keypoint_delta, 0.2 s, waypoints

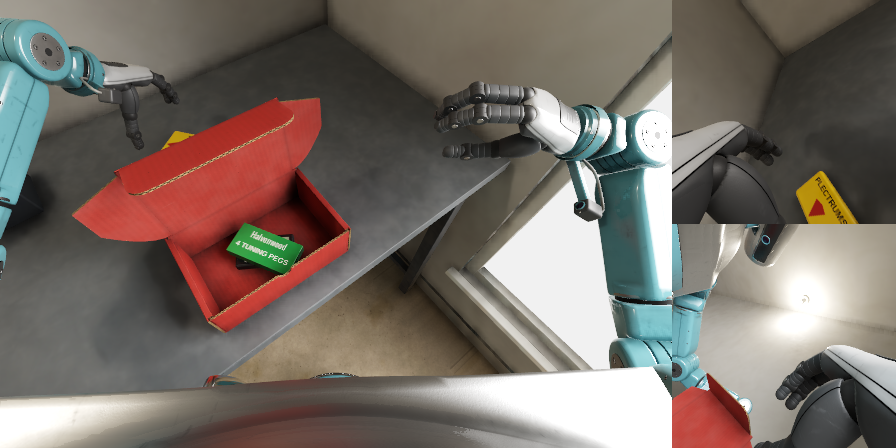R 139 281 286, -90 40 15, -42 -90 -12, 47, tips 15 16 124, 21 78 125, 4 78 125. L -341 425 477, 0 100 -1, -23 -1 -97, 96, tips 15 16 121, 22 -109 122, 4 -110 123. Base. Camera 1369, 0 86 50, 100 0 0

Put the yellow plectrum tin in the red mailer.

R500500500502504501498496500t500500500i500500500m500500500 L501517514500501502500499502t500500500i500500500m500500500 B500500500
